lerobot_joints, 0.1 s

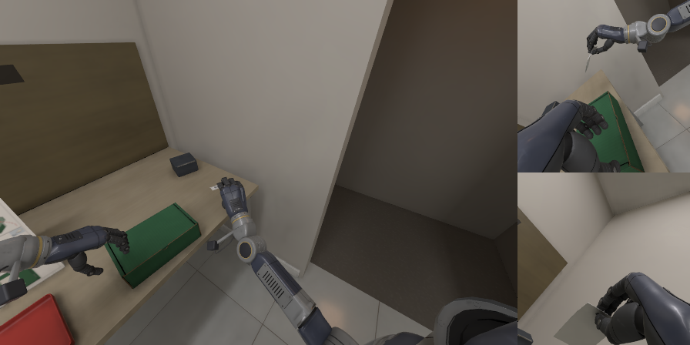R joints -11 18 -17 81 46 20 -44, 631 9 1033, 94 24 -25, 25 5 97, 0, tips 15 42 122, 21 54 125, 5 55 125, -13 52 121, -27 53 109. L joints 76 52 -56 102 81 -90 -37, 444 305 998, 8 -9 -99, -68 73 -12, 48, tips 15 -15 125, 21 -79 125, 4 -78 125, -12 -78 121, -27 -79 110. Torso joints 588. Base. Head -12 36. Camera 118 -17 1464, 79 -17 -59, -21 -98 0
{"right_j1.pos": -11.3, "right_j2.pos": 17.6, "right_j3.pos": -16.8, "right_j4.pos": 80.8, "right_j5.pos": 46.1, "right_j6.pos": 20.3, "right_j7.pos": -44.2, "right_grip.pos": 0, "right_thumb_x.pos": 15.3, "right_thumb_y.pos": 42.5, "right_thumb_z.pos": 122.4, "right_index_x.pos": 21.0, "right_index_y.pos": 54.0, "right_index_z.pos": 124.7, "right_middle_x.pos": 4.6, "right_middle_y.pos": 55.2, "right_middle_z.pos": 124.5, "right_ring_x.pos": -12.5, "right_ring_y.pos": 52.0, "right_ring_z.pos": 121.0, "right_little_x.pos": -27.3, "right_little_y.pos": 52.6, "right_little_z.pos": 109.2, "left_j1.pos": 76.5, "left_j2.pos": 51.5, "left_j3.pos": -55.9, "left_j4.pos": 102.0, "left_j5.pos": 81.2, "left_j6.pos": -89.9, "left_j7.pos": -36.6, "left_grip.pos": 50, "left_thumb_x.pos": 15.0, "left_thumb_y.pos": -15.4, "left_thumb_z.pos": 124.5, "left_index_x.pos": 21.1, "left_index_y.pos": -79.2, "left_index_z.pos": 125.5, "left_middle_x.pos": 4.5, "left_middle_y.pos": -77.8, "left_middle_z.pos": 125.1, "left_ring_x.pos": -12.0, "left_ring_y.pos": -77.5, "left_ring_z.pos": 121.3, "left_little_x.pos": -27.5, "left_little_y.pos": -78.8, "left_little_z.pos": 109.5, "t1.pos": 587.7, "forward.pos": 0.0, "left.pos": 0.0, "turn_left.pos": 0.0, "pan.pos": -12.0, "tilt.pos": 36.3}

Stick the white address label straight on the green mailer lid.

{"right_j1.pos": -12.0, "right_j2.pos": 20.0, "right_j3.pos": -23.1, "right_j4.pos": 76.3, "right_j5.pos": 42.2, "right_j6.pos": 22.8, "right_j7.pos": -37.1, "right_grip.pos": 0, "right_thumb_x.pos": 15.9, "right_thumb_y.pos": 47.2, "right_thumb_z.pos": 120.8, "right_index_x.pos": 20.1, "right_index_y.pos": 50.6, "right_index_z.pos": 123.1, "right_middle_x.pos": 4.7, "right_middle_y.pos": 53.2, "right_middle_z.pos": 123.6, "right_ring_x.pos": -12.3, "right_ring_y.pos": 52.5, "right_ring_z.pos": 121.4, "right_little_x.pos": -27.3, "right_little_y.pos": 52.5, "right_little_z.pos": 109.2, "left_j1.pos": 68.9, "left_j2.pos": 58.4, "left_j3.pos": -55.7, "left_j4.pos": 87.2, "left_j5.pos": 81.8, "left_j6.pos": -86.7, "left_j7.pos": -43.0, "left_grip.pos": 43, "left_thumb_x.pos": 15.0, "left_thumb_y.pos": -18.4, "left_thumb_z.pos": 124.5, "left_index_x.pos": 21.1, "left_index_y.pos": -77.2, "left_index_z.pos": 125.5, "left_middle_x.pos": 4.5, "left_middle_y.pos": -76.8, "left_middle_z.pos": 125.1, "left_ring_x.pos": -12.0, "left_ring_y.pos": -73.5, "left_ring_z.pos": 121.3, "left_little_x.pos": -27.5, "left_little_y.pos": -75.8, "left_little_z.pos": 109.5, "t1.pos": 587.5, "forward.pos": 0.2, "left.pos": 0.0, "turn_left.pos": 0.0, "pan.pos": -12.0, "tilt.pos": 36.3}
